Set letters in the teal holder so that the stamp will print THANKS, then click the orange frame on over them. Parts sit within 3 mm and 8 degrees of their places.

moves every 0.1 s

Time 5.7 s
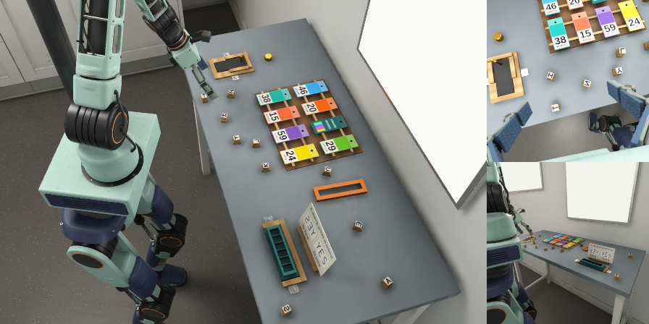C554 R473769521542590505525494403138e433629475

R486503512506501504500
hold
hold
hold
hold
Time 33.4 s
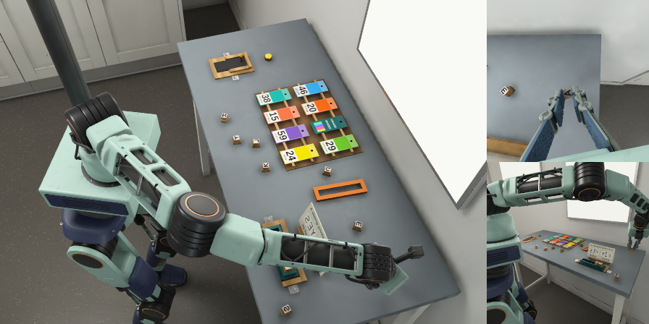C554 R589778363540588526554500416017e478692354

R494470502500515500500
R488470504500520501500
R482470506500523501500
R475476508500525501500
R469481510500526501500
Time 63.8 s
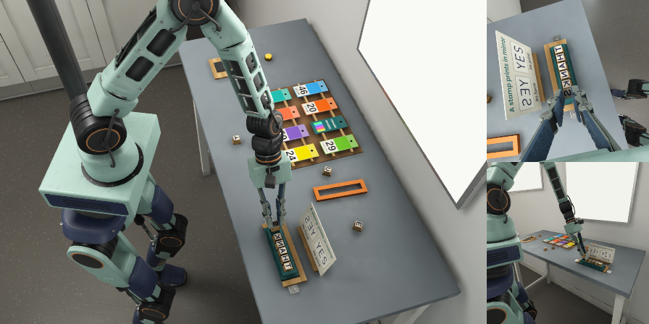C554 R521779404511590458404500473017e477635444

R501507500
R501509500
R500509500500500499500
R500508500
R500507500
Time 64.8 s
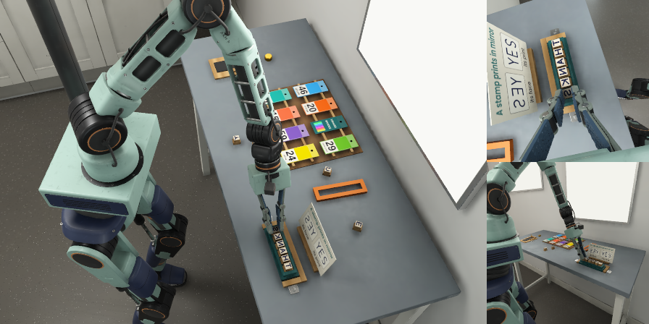C554 R521786404512590458404500473017e482642449

hold
hold
R500500500500500500510
R500500500500500500508
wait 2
R500499500
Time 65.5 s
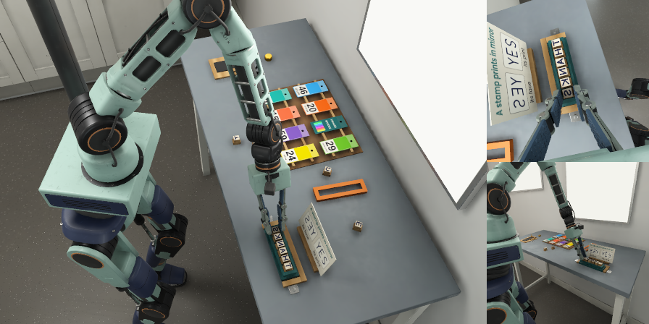C554 R521786404512590459404500473025e482642449

R500492500
R500483500500500500531
R501473501500496500500
R504467503500491500500
R509467506500486501500
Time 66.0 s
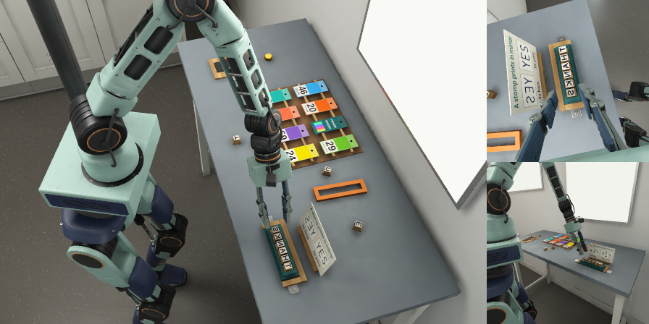C554 R522775404515590459406501467050e474633443

R516470510500481501500
R525477515500478500500
R531483519500476500500
R534488521500475500500
R535492521500476500500
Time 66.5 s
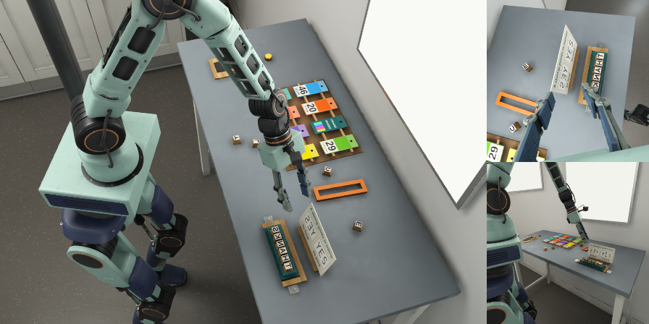C554 R536763413530590469428500431056e467626436

R535496522500477499500
R535499524500476499500
R534502524500475500500
R533504525501475500500
R531509525501476499500
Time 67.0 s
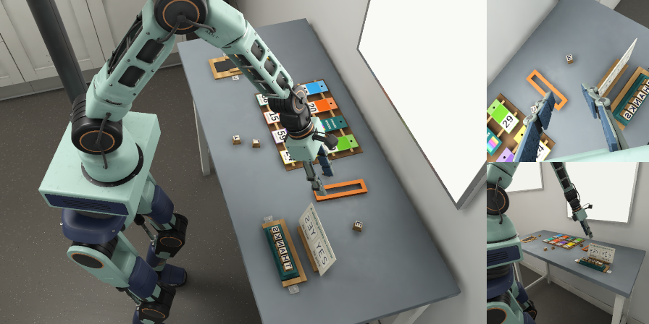C554 R554763425540590484465499406056e474629429

R530513525501476499500
R526519522500476500500
R523524517500477500500
R516527512501480499500
R510528508501483499500
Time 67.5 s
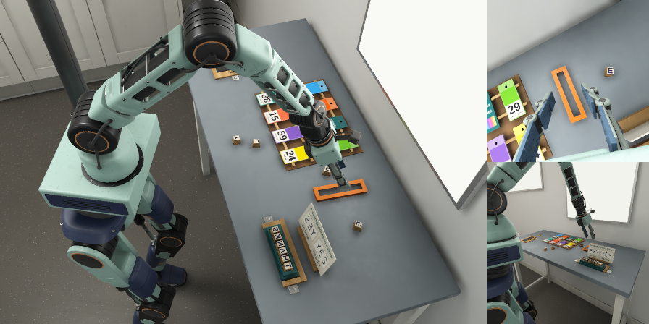C554 R568774435543590503507500400056e486641419

R505528504500489500500
R503525502500494500500
R501521501
R500514500
R499507500
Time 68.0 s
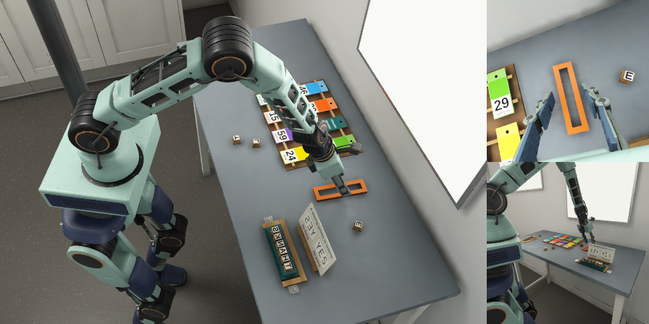C554 R570786437543590508519500402056e493649421

hold
R500500500
hold
R500501499
R500507499
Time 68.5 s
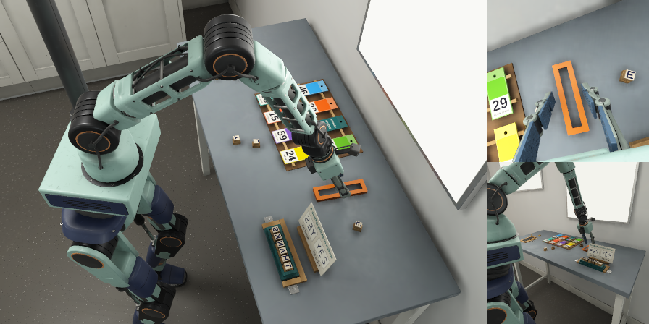C554 R570787436543590508518500402056e493649422

R501512499501499499500
R501513500
R500510500500500500500
hold
hold
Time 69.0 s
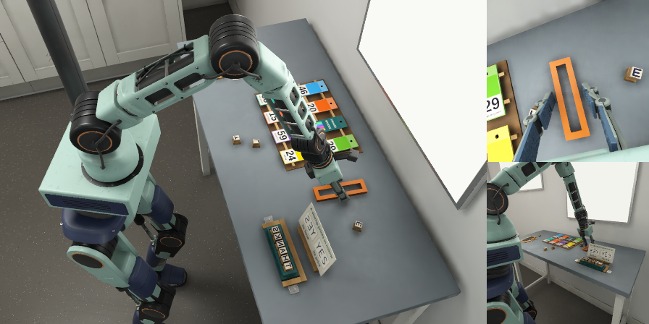C554 R570792436543590509519500402056e496653427

R500500500
R500500500500500500476
hold
hold
hold
hold
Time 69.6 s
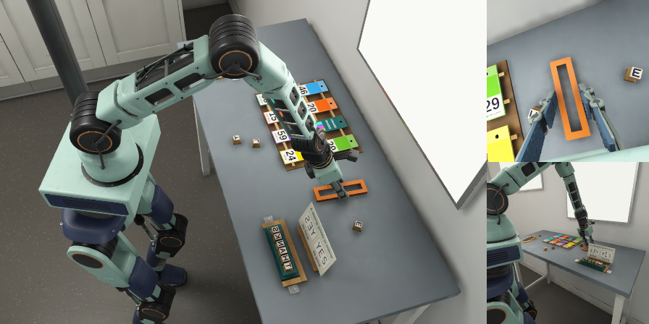C554 R570792436543590509519500402043e496653427

hold
hold
R500497500
R500493500
R499487500
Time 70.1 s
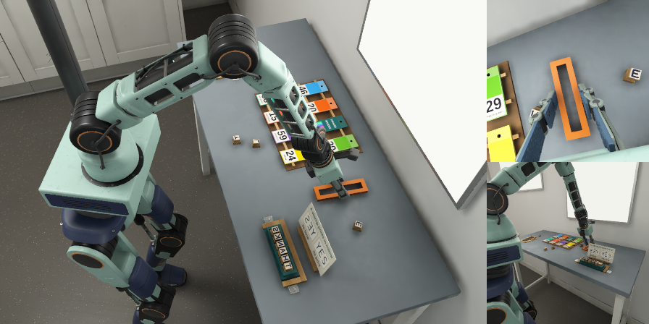C554 R570790436543590509519500402043e495652426

R499484500
R500488500
R500496500
hold
hold
